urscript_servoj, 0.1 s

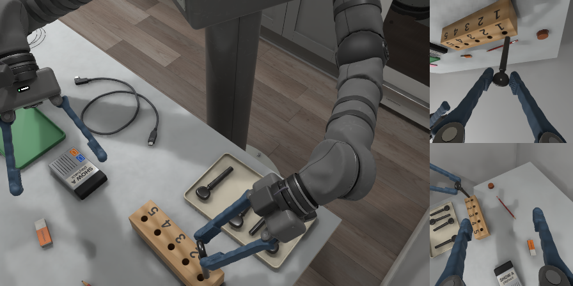R joints -45 43 71 141 -131 89 -23, 343 -507 246, 75 1 -66, 3 -100 2, 124. L joints 58 -17 -48 52 -127 78 97, 541 -333 165, -11 -82 -57, 97 -22 13, 33. Camera 760 -433 795, -52 26 -81, 44 90 1
servoj([-0.7804, 0.7530, 1.2369, 2.4661, -2.2896, 1.5557, -0.3939]) # right
rq_move(0) # right
servoj([1.0168, -0.2979, -0.8386, 0.9160, -2.2210, 1.3649, 1.6845]) # left
rq_move(187) # left

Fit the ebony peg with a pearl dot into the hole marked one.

servoj([0.9793, -0.3100, -0.8091, 0.9200, -2.2459, 1.3029, 1.8640]) # left
rq_move(202) # left
